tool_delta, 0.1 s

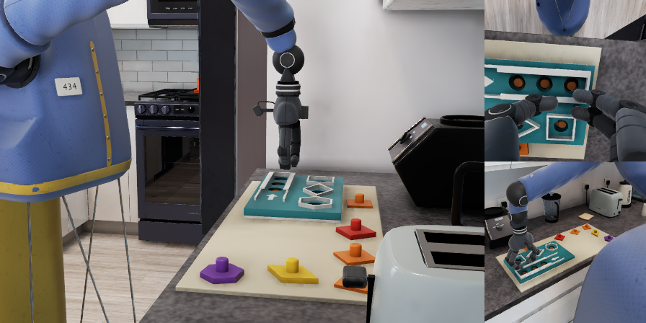R 113 306 1483, 1 100 0, 17 -1 98, 22, tips 0 -23 159, 15 21 160, -15 21 160. Camera 370, 0 19 98, 100 0 0

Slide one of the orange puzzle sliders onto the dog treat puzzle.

R460472486498500500499t500500500i500500500m500500500
